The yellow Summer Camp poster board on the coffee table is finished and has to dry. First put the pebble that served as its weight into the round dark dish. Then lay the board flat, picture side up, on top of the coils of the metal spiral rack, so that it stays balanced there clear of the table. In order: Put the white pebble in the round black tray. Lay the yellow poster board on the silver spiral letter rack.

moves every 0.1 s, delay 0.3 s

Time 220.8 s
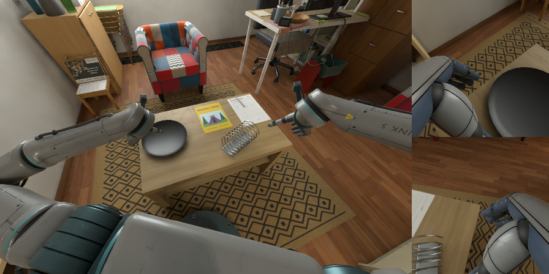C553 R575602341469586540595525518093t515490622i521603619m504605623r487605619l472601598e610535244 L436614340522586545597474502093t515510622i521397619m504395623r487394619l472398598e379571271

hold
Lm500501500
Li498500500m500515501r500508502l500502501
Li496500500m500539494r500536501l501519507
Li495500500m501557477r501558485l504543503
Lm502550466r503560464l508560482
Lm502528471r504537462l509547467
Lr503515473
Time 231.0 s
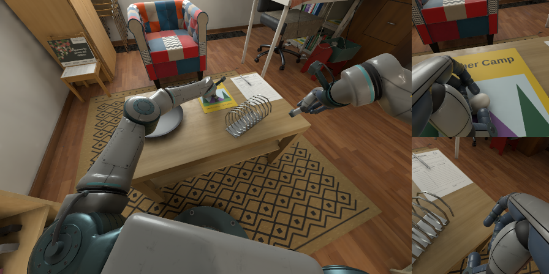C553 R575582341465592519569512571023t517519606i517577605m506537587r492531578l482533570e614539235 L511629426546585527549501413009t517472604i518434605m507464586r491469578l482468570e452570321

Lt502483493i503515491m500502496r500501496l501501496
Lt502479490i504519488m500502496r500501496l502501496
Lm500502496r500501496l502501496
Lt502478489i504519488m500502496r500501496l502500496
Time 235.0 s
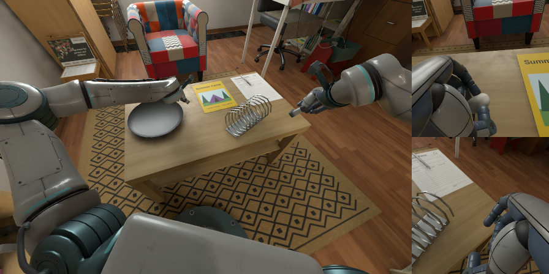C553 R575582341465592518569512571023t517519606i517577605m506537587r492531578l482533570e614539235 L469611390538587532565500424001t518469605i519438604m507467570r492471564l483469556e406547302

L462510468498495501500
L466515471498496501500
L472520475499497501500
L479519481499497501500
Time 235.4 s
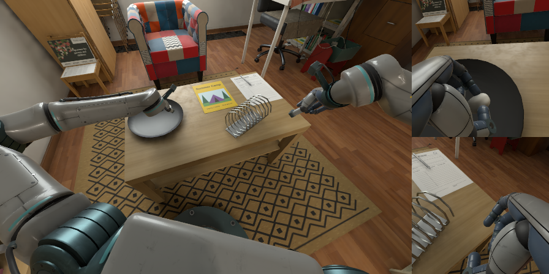C553 R575582341465592518569512571023t517519606i517577605m506537587r492531578l482533570e614539235 L450613374534588534572500430001t518469605i518438604m507467570r492471564l483469556e387556284

L485515487
L491510493
Lt501484488i503514492m500500499r500500498
Lt500488491i502510496m500501499l500500499
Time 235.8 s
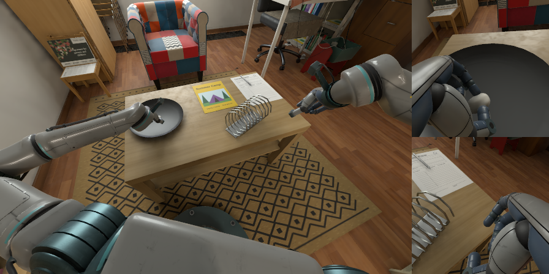C553 R575582341465592518569512571023t517519606i517577605m506537587r492531578l482533570e614539235 L440621365532588534574499433001t518469605i518438604m507467570r492471564l483469556e380570273

Lt500491492i500507497l501500500
L500500500500499500500
L497502504t501492493i499510495l501500501
L493506509
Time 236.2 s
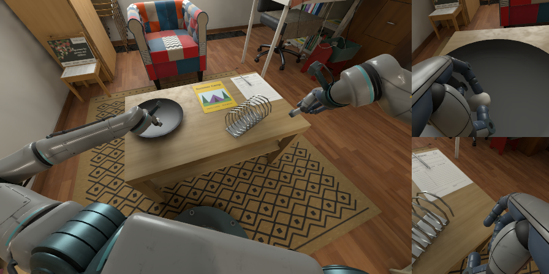C553 R575582341465592518569512571023t517519606i517577605m506537587r492531578l482533570e614539235 L440622364531589534574500433001t517468605i520436606m507468569r492471563l483469555e379572272

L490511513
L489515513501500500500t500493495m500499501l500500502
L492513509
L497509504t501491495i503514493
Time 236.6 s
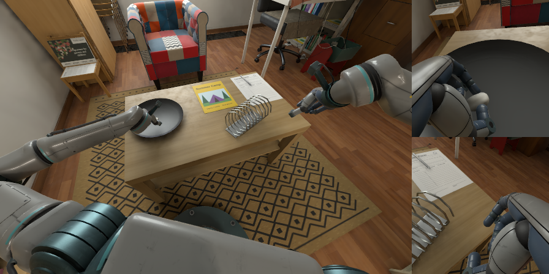C553 R575582341465592518569512571023t517519606i517577605m506537587r492531578l482533570e614539235 L438623367531589535575500434001t518467603i518435606m507468569r492471563l483469555e380571272

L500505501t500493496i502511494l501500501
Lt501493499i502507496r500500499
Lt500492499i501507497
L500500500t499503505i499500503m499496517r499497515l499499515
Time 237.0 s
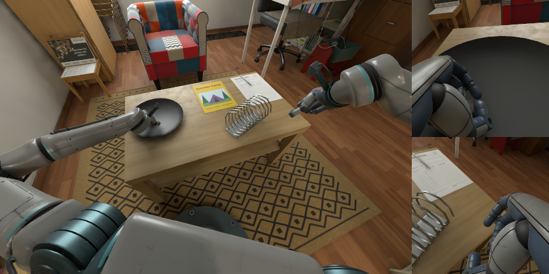C553 R575582341465592518569512571023t517519606i517577605m506537587r492531578l482533570e614539235 L435628370531588535575500433000t518461599i520446601m507467570r492471563l483469556e380569274

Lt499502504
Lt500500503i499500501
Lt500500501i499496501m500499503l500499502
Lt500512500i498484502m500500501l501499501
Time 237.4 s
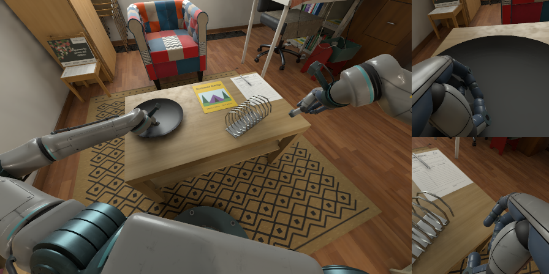C553 R575582341465592518569512571023t517519606i517577605m506537587r492531578l482533570e614539235 L435629370531588535575500433000t517460603i520447603m506465583r492469575l482469567e380569274

Lt499519501i497478502
Lt498518502i497482501
Lt499511502
Lt500505501
